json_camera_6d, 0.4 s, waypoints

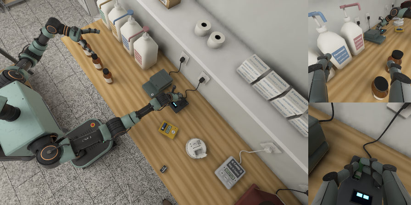R 172 -56 1091, 52 -17 84, 83 36 -44, 5, tips 0 -10 144, 12 11 144, -12 14 145. L -392 -402 989, 87 22 44, -19 97 -12, 126, tips 0 75 145, 12 -74 147, -12 -74 147. Camera 1054, 6 -33 -94
{"right": {"position": [0.172, -0.056, 1.091], "rotation": [0.228, -0.920, -0.320, 0.826, 0.356, -0.436], "gripper": 0.005, "thumb": [0.000, -0.010, 0.144], "index": [0.012, 0.011, 0.144], "middle": [-0.012, 0.014, 0.145]}, "left": {"position": [-0.392, -0.402, 0.989], "rotation": [0.453, -0.023, -0.891, -0.190, 0.974, -0.122], "gripper": 0.126, "thumb": [0.000, 0.075, 0.145], "index": [0.012, -0.074, 0.147], "middle": [-0.012, -0.074, 0.147]}}

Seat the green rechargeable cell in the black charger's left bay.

{"right": {"position": [0.171, -0.053, 1.099], "rotation": [0.226, -0.920, -0.320, 0.829, 0.354, -0.433], "gripper": 0.000, "thumb": [0.000, -0.006, 0.142], "index": [0.012, 0.010, 0.144], "middle": [-0.010, 0.007, 0.143]}, "left": {"position": [-0.392, -0.402, 0.990], "rotation": [0.453, -0.023, -0.891, -0.190, 0.974, -0.122], "gripper": 0.126, "thumb": [0.000, 0.075, 0.145], "index": [0.012, -0.074, 0.147], "middle": [-0.012, -0.074, 0.147]}}
